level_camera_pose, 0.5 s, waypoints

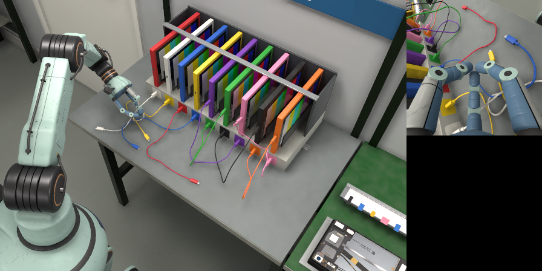R -243 1118 983, 62 52 -58, -55 82 15, 6, tips 0 -11 147, 9 5 147, -9 6 146. Base. Camera 1205, -1 79 62, 100 1 0
R439780496562552442445582515006t500500500i500500500m500500500 B500500500

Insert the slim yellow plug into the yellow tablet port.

R440786491540568439464573558006m499500501
